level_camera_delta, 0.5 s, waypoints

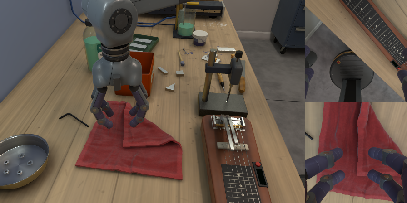R -78 437 490, 0 100 0, 100 0 9, 42, tips 22 -31 176, 22 30 176, -22 30 176, -22 -30 176. L 265 229 102, 0 100 0, -64 0 77, 151, tips 22 88 176, 22 -88 176, -22 -88 176, -22 88 176. Camera 504, 1 62 79, 100 -1 0

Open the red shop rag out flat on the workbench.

R525535477500506499501t500500500i500500500m500500500r500500500 L500500500
